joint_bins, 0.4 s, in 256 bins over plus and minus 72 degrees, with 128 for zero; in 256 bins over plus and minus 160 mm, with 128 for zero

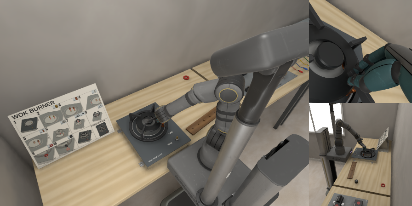R joints -105 -2 -70 141 -67 42 120, 379 96 115, 7 -3 -100, 84 -53 7, 0, tips 17 33 104, 20 47 106, 5 43 104. Torso joints 578. Base. Camera -192 494 938, 59 -39 -71, -55 -83 -1

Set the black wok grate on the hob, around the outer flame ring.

143 130 144 128 131 128 129 0 128 128 128 128 128 128 128 128 128 128 128 128 128
